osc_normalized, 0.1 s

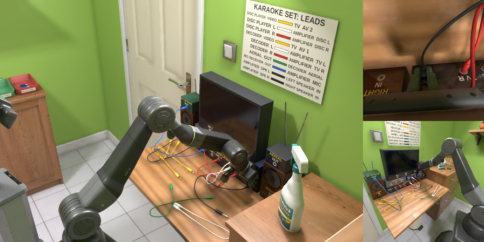R 691 -295 838, 44 -11 -89, 25 97 0, 13. Base. Camera -393 -850 1822, 66 57 -49, 65 -76 -1

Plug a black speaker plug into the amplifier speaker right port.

[0.000, 0.000, 0.000, 0.000, 0.000, 0.000, 0.50, 0.000, 0.000, 0.000]
